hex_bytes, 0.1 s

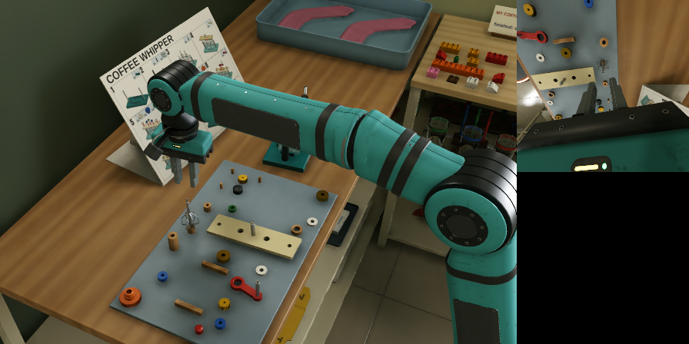R -145 813 888, 0 100 0, -95 0 32, 24. Camera 980, 0 67 75, 100 -1 0

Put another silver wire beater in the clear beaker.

805800838800800800C72
